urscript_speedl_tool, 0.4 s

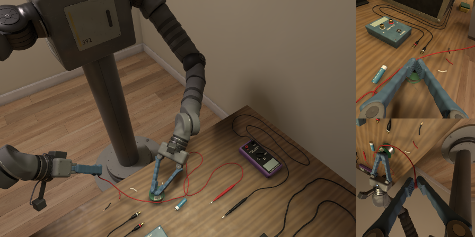R -267 657 365, 51 77 39, -86 45 23, 7. L -81 751 336, -43 52 -74, -86 0 50, 0. Camera 798, -1 75 66, 100 1 0

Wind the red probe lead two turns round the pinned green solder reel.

speedl(in_tool([-0.159, -0.039, 0.155, 0.00, 0.00, 0.43]), a=5) # right
rq_move(255) # right
speedl(in_tool([0.000, 0.000, 0.000, 0.00, 0.00, 0.00]), a=5) # left
rq_move(254) # left
